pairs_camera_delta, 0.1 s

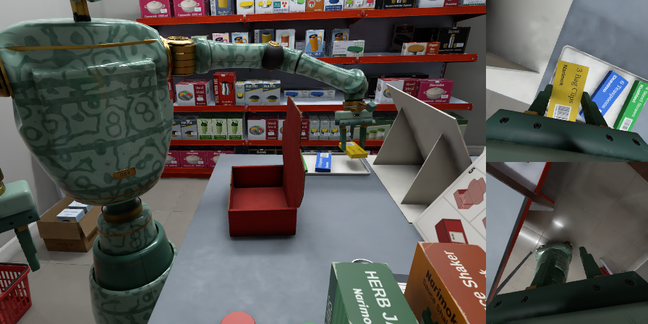R -334 155 422, 3 91 42, -78 28 -56, 46. L 378 -55 1015, 6 98 20, -100 7 -6, 54. Base. Camera 1301, -3 -91 -41

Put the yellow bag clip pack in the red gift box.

R: position x=-1 y=+0 z=+0 | L: position x=-28 y=-29 z=-25 rotation rx=+0.0 ry=-3.9 rz=-1.3 grip=-5 | base forward=+0 left=+0 turn_left=+0.0
